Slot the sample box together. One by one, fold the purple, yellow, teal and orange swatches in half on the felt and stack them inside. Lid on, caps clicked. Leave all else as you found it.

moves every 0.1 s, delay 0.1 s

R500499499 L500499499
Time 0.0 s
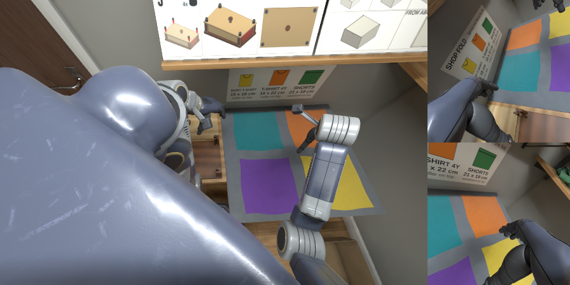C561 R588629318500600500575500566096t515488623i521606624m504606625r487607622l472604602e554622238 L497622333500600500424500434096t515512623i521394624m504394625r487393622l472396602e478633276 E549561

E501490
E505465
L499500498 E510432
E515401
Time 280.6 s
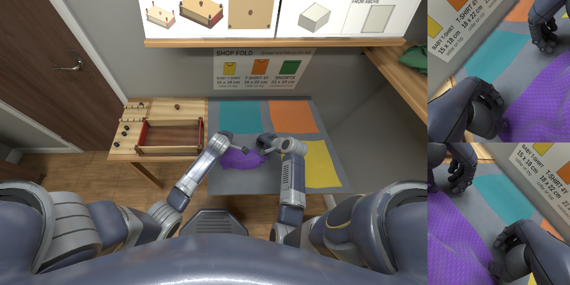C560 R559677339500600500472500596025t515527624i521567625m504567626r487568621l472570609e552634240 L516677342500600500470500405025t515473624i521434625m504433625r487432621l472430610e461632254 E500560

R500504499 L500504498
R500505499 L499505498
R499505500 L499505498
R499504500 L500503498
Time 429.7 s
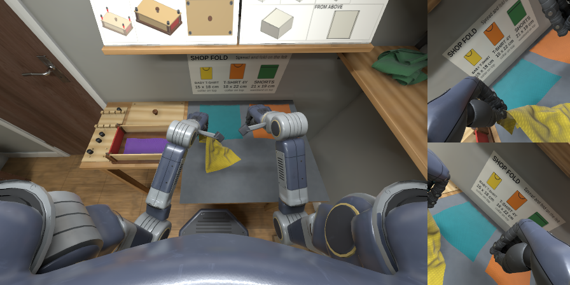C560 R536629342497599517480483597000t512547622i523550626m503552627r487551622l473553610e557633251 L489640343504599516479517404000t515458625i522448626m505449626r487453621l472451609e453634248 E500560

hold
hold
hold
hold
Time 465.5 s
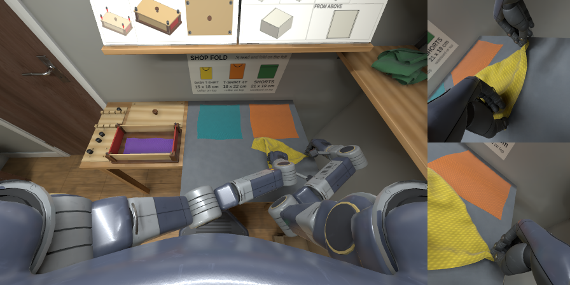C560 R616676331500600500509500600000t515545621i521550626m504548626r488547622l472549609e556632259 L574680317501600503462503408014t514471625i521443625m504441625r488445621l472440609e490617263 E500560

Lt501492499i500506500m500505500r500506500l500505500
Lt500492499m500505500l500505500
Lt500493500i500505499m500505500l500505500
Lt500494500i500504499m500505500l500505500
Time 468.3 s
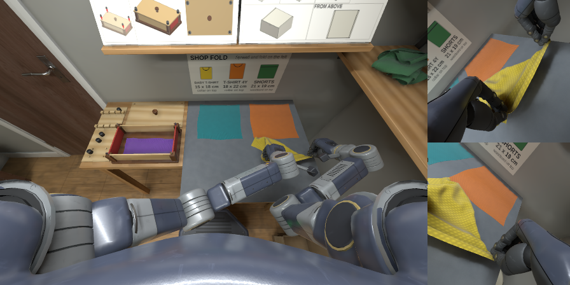C560 R613667326500600500492500600000t515545621i521550626m504548626r488547622l472549609e557632259 L567667318500600501468501405000t515461625i522451625m508450626r488453622l472451609e485620261 E500560

hold
R495495499501499500500 L495495500500499500500
R490491499501498500500 L490491502
R484486500501497500500 L485487503501498500500
R481482500501497500500 L481483504501498500500
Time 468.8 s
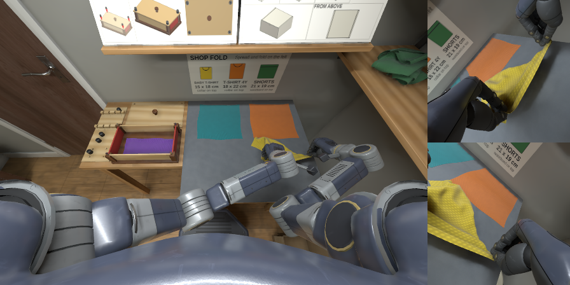C560 R611665326499600500491500600000t515545621i521550626m504548626r488547622l472549609e556632258 L565665319500600501469501405000t515461625i522451625m508450626r488453622l472451609e484621261 E500560

R479481500501497500500 L479481505501498499500
R480481500501497500500 L479482505501498499500
R480481500502496500500 L480482505502498500500
R480481500502496500500 L480482505502498500500
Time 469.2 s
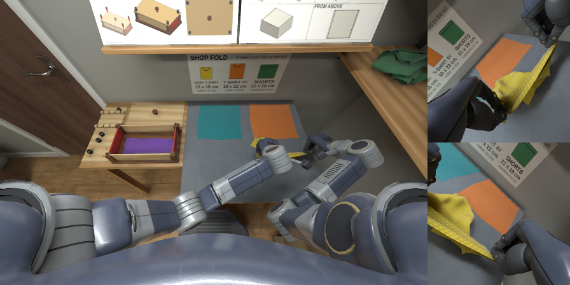C560 R603657327500600502486498599000t515545621i521550626m504548626r488547622l472549609e554633256 L557658321501600502472502404000t515461625i522451625m508450626r488453622l472451609e479624260 E500560

R479482500501496501500 L479482504501498500500
R479482501501497501500 L479482504501498500500
R479483501501497500500 L478483505501498500500
R478483501502497500500 L478484505501498500500
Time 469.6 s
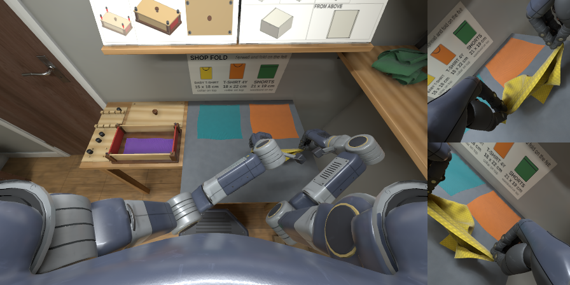C560 R594650327499600504481496598000t515545621i521550626m504548626r488547622l472549609e553633254 L548650324501600505475505403000t515461625i522451625m508450626r488453622l472451609e475626260 E500560

R477484501502498501500 L478484504502498500500
R477485501502500501500 L477485504503499500500
R477485502503500501500 L476485504503500499500
R477486503 L476486503
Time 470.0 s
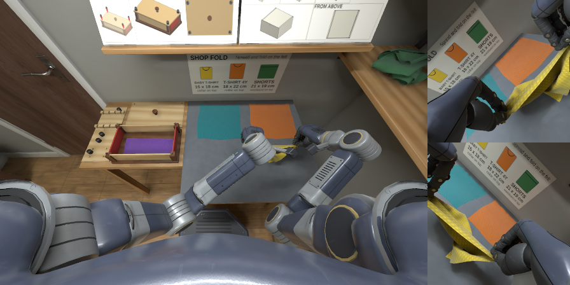C560 R585643328498600507478493597000t515545621i521550626m504548626r488547622l472549609e552633251 L539643326501600508477508403000t515461625i522451625m508450626r488453622l472451609e471628259 E500560

R476487503503500500500 L476486503502500500500
R476487502503500501500 L476487504503500500500
R476486502503500501500 L475487504503500500500e492503493
R476487502 L475487503503500499500
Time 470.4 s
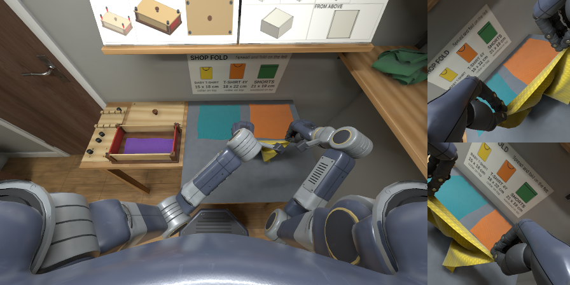C560 R575637330497599511478489597000t515545621i521550626m504548626r488547622l472549609e551634248 L529637328502599511477511403000t515461625i522451625m508450626r488453622l472451609e467630257 E500560

R476487502502500501500 L476486503503500499500
R476486503503500501500 L476487504
R476487503503500500500 L476487504502500500500
R476487502503500501500 L475487504503500500500
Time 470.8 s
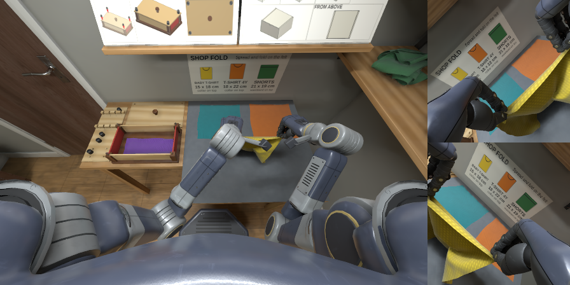C560 R565631332496599515479485597000t515545621i521550626m504548626r488547622l472549609e551634247 L518632331503599515477515404000t515461625i522451625m508450626r488453622l472451609e463631255 E500560

R477486502503500501500 L476487503503500499500
R476487502 L476487503503500499500
R476487502503500500500 L475486504503500500500
R476487503503500501500 L475486504502500500500
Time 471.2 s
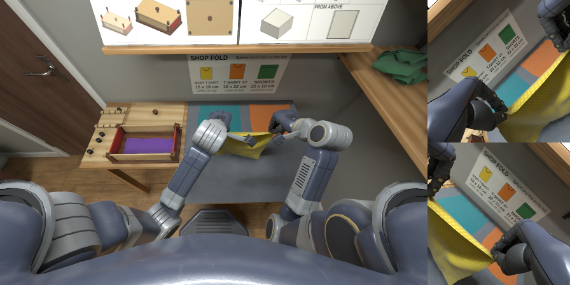C560 R555626333496598518479481596000t515545621i521550626m504548626r488547622l472549609e551634247 L508626333504598519477519405000t515461625i522451625m508450626r488453622l472451609e460632254 E500560

R476487503503499501500 L476487503502499499500
R477487503 L476487503503499499500
R477486502503500500500 L476487504503500500500
R477487502503500501500 L477487504502500500500
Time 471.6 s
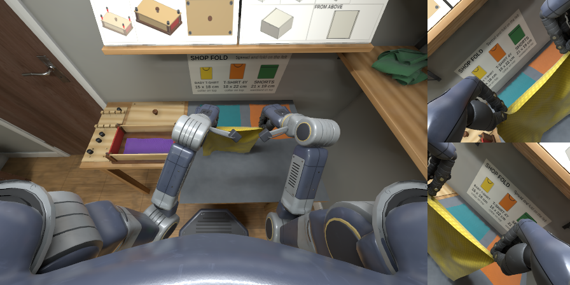C560 R544620335495597522478478595000t515545621i521550626m504548626r488547622l472549609e551634249 L497620335505597522478523405000t515461625i522451625m508450626r488453622l472451609e458632254 E500560

R481490501502500501500 L481489502502500500500
R487492501 L487492501502500500500
R493495500501500500500 L493496500
hold
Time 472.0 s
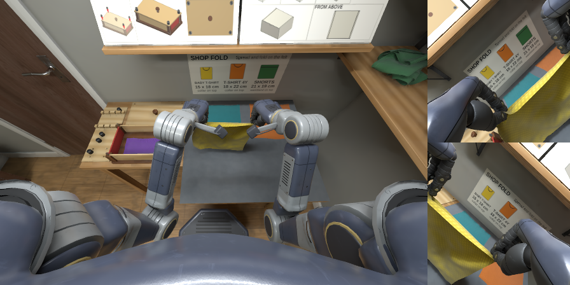C560 R536616336494597525479475594000t515545621i521550626m504548626r488547622l472549609e551633252 L489616336505597525478526406000t515461625i522451625m508450626r488453622l472451609e458632255 E500560

hold
L500500499
hold
hold
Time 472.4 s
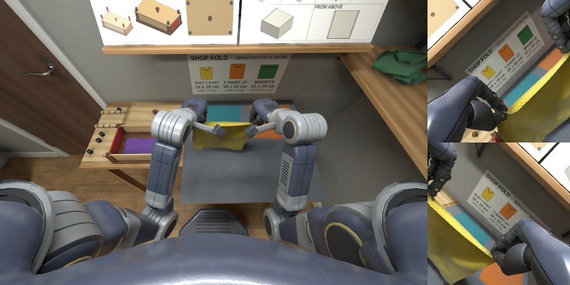C560 R536616336494597525479474594000t515545621i521550626m504548626r488547622l472549609e550633252 L489616337505597525478526406000t515461625i522451625m508450626r488453622l472451609e458632255 E500560

R500500499
hold
hold
hold
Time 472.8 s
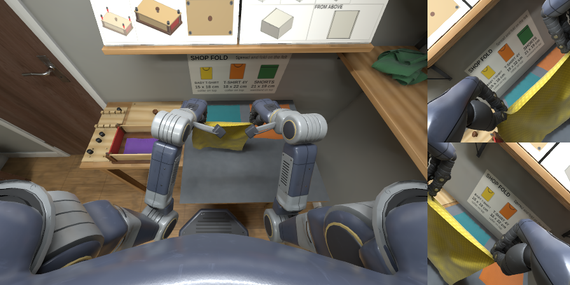C560 R536616336494597525479474594000t515545621i521550626m504548626r488547622l472549609e550633252 L489616337505597525478526406000t515461625i522451625m508450626r488453622l472451609e458632255 E500560

R500500499
hold
hold
hold
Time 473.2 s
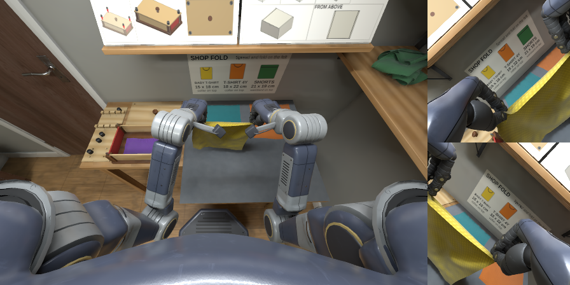C560 R536616336494597525479474594000t515545621i521550626m504548626r488547622l472549609e551633252 L489616337505597525478526406000t515461625i522451625m508450626r488453622l472451609e458632255 E500560

hold
hold
R501499504 L501500504
R503500510 L502500510
R505501516 L504501516
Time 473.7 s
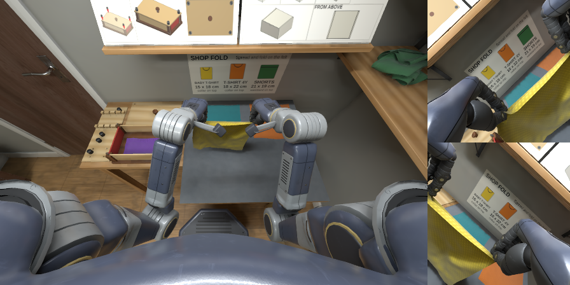C560 R536616338494597525479474594000t515545621i521550626m504548626r488547622l472549609e551633253 L489616338505597525478526406000t515461625i522451625m508450626r488453622l472451609e458632255 E500560

R505501520 L505501520
R505501521 L505501521
R505502519 L505502520
R504505511500500500500 L504505511500500499500
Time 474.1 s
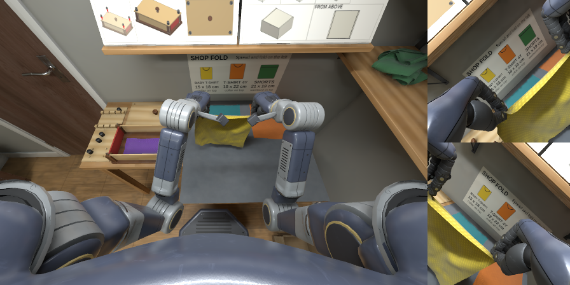C560 R539617347494597525479474594000t515545621i521550626m504548626r488547622l472549609e550632259 L491617347505597525478526406000t515461625i522451625m508450626r488453622l472451609e462630260 E500560

R503509501499500500500 L503509501
R501513491499500499500 L501513491499500500500
R500516484499500499500 L500515485498500501500
R499516482498500499500 L499516483
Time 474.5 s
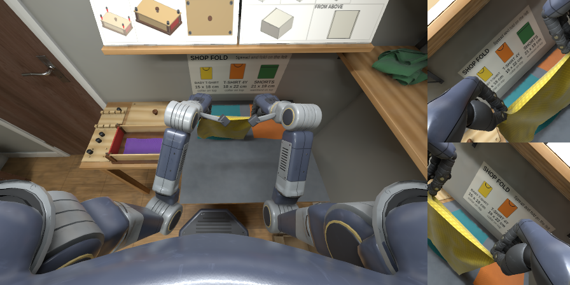C560 R540622346495597523478476595000t515545621i521550626m504548626r488547622l472549609e550633257 L493621347505597524478524406000t515461625i522451625m508450626r488453622l472451609e461631259 E500560

R499516483 L500517483498500500500
R499517483498500500500 L500517483498500500500
R500517483498500500500 L499517483498500501500
R500517483498500499500 L499517483498500501500
